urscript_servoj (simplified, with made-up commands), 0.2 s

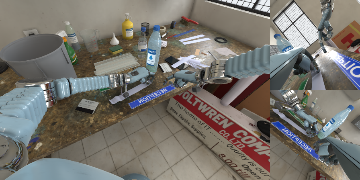R joints 107 43 -136 92 67 2 52, 568 -63 964, -11 -12 -99, 68 72 -16, 0, tips 35 119 86, 32 166 127, 6 62 69, -9 58 63, -21 58 57. L joints 44 51 -64 80 11 9 53, 618 89 933, 31 -30 -90, -65 63 -44, 0, tips 17 -76 127, 17 -101 127, 7 -71 79, -10 -63 72, -21 -61 62. Torso joints 479. Head 17 49. Camera 101 23 1435, 63 20 -75, 30 -96 0
right: servoj([1.8627, 0.7553, -2.3799, 1.6031, 1.1726, 0.0362, 0.9026])
right: rq_move(255)
right: set_thumb([0.035, 0.119, 0.086])
right: set_index([0.032, 0.166, 0.127])
right: set_middle([0.006, 0.062, 0.069])
right: set_ring([-0.009, 0.058, 0.063])
right: set_little([-0.021, 0.058, 0.057])
left: servoj([0.7693, 0.8937, -1.1087, 1.3900, 0.2004, 0.1546, 0.9232])
left: rq_move(255)
left: set_thumb([0.017, -0.076, 0.127])
left: set_index([0.017, -0.101, 0.127])
left: set_middle([0.007, -0.071, 0.079])
left: set_ring([-0.010, -0.063, 0.072])
left: set_little([-0.021, -0.061, 0.062])
set_torso([0.479])
set_head([0.3011, 0.8489])

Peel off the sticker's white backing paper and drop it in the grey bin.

right: servoj([1.8620, 0.7553, -2.3791, 1.6028, 1.1724, 0.0353, 0.9022])
right: set_index([0.031, 0.167, 0.127])
left: servoj([0.7464, 0.8868, -1.0852, 1.3862, 0.1958, 0.1631, 0.9081])
left: set_thumb([0.017, -0.087, 0.123])
left: set_index([0.019, -0.089, 0.124])
left: set_middle([0.007, -0.069, 0.076])
left: set_ring([-0.010, -0.063, 0.068])
left: set_little([-0.020, -0.061, 0.059])
